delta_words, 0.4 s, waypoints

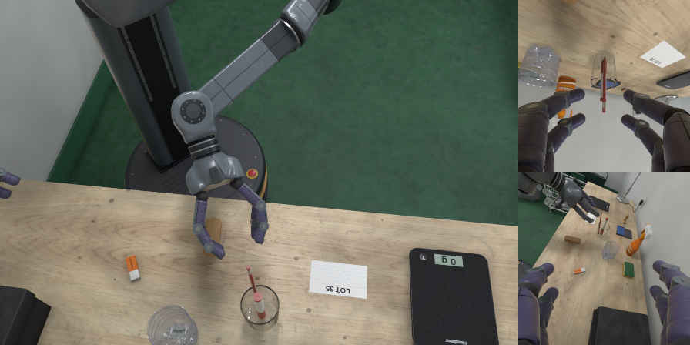R -523 646 341, 73 65 -22, 0 -32 -95, 151, tips 22 -87 176, 22 87 176, -22 87 176, -22 -87 176. L -97 799 354, 29 59 -76, 93 0 36, 59, tips 22 39 176, 22 -39 176, -22 -40 176, -22 40 176. Camera 981, -6 84 54, 100 7 0

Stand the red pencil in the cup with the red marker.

R right 0 tipaway 0 L left 16 up 30 away 40 tipaway 0 open 1t500500500i500500500m500500500r500500500
